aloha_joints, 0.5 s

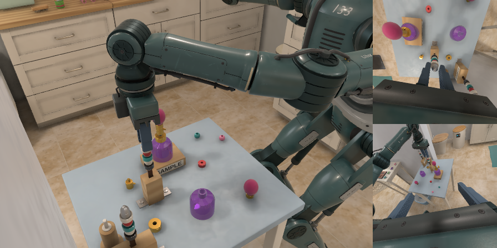R joints 73 56 -20 138 -83 85 38, 347 -134 357, 54 64 -55, 71 -69 -12, 110. L joints 97 24 -84 45 -93 102 -148, 620 252 181, -1 1 -100, -19 98 2, 22. Torso joints 320. Base. Camera 606 738 590, -12 -78 -61, -99 17 -3
[1.693, 0.414, -1.462, 0.778, -1.616, 1.772, -2.582, 0.20, 1.266, 0.970, -0.346, 2.401, -1.450, 1.483, 0.660, 1.00, 0.320, 0.000, 0.000, 0.000]

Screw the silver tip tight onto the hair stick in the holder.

[1.688, 0.415, -1.448, 0.776, -1.622, 1.775, -1.468, 0.20, 1.266, 0.970, -0.346, 2.401, -1.450, 1.483, 0.660, 1.00, 0.320, 0.000, 0.000, 0.000]
